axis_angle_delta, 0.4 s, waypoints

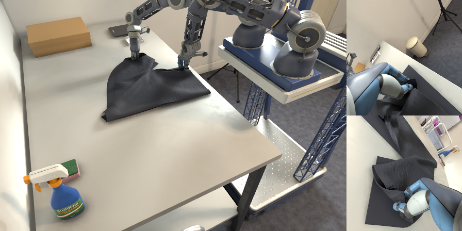R 605 -592 26, 0 -16 -99, 37 92 -15, 1, tips 13 23 104, 17 35 103, 3 37 103, -12 45 105. L 410 -355 26, 0 0 -100, 14 99 0, 0, tips 12 -31 103, 16 -42 105, 4 -41 105, -10 -41 102. Camera 995 674 743, -33 -66 -67, -89 45 -1

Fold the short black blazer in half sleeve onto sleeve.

right position: 0.0 0.0 0.0; gripper: 8.1; thumb: 0.0 -3.3 -0.1; index: 0.1 5.7 0.0; middle: 0.0 5.2 0.2; ring: 0.1 4.3 -0.1
left position: 0.0 0.0 0.0; rotation: -0.94 0.33 0.02 0.1; gripper: 8.1; thumb: 0.1 4.3 -0.1; index: 0.2 -4.9 -0.1; middle: 0.0 -4.8 0.0; ring: 0.0 -4.8 0.0
